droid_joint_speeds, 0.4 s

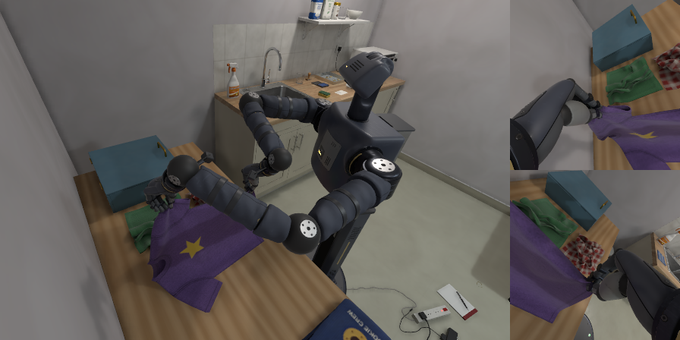R joints 99 -3 -97 100 -96 115 -24, 419 38 1062, 0 0 -100, 56 -83 0, 0, tips 16 37 125, 22 51 126, 6 51 126, -13 47 122, -28 49 109. L joints 84 30 -62 65 82 -73 -13, 691 156 1132, 0 0 -100, -72 70 0, 0, tips 15 -43 125, 23 -54 127, 3 -48 125, -13 -47 122, -27 -49 109. Torso joints 752. Base. Camera 571 696 1690, -19 -76 -62, -98 18 9

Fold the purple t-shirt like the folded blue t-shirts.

[-0.02, 0.00, -0.01, 0.00, -0.02, 0.00, 0.00, 1.00, 0.000, 0.000, 0.000, 0.000, 0.000, 0.000, 0.000, 0.000, 0.000, 0.000, 0.000, 0.000, 0.000, 0.000, 0.000, -0.02, 0.00, 0.00, 0.00, -0.01, 0.01, -0.01, 1.00, 0.000, 0.000, 0.000, 0.000, 0.000, 0.000, 0.000, 0.000, 0.000, 0.000, 0.000, 0.000, 0.000, 0.000, 0.000, 0.030, 0.000, 0.000, 0.000]
